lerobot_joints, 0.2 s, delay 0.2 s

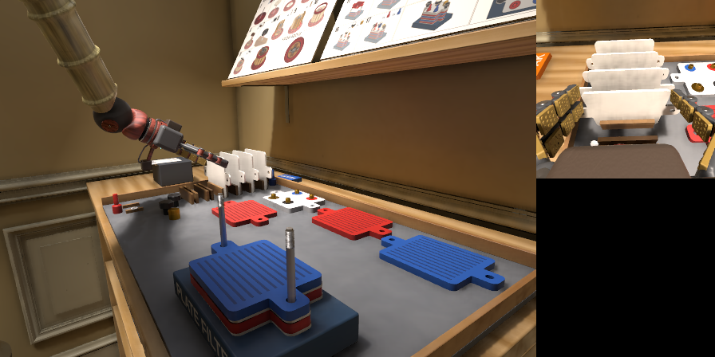R joints -61 40 82 20 -101 44 137, 560 558 102, 85 13 -50, 16 -99 0, 127. Torso joints 426. Camera 350 -313 252, 38 90 -23, 92 -39 -4
{"j1.pos": -60.7, "j2.pos": 40.4, "j3.pos": 82.5, "j4.pos": 20.2, "j5.pos": -100.8, "j6.pos": 43.9, "j7.pos": 137.1, "grip.pos": 96, "t1.pos": 426.3}

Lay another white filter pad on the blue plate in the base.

{"j1.pos": -60.7, "j2.pos": 40.4, "j3.pos": 82.5, "j4.pos": 20.3, "j5.pos": -100.8, "j6.pos": 43.9, "j7.pos": 137.1, "grip.pos": 87, "t1.pos": 426.3}
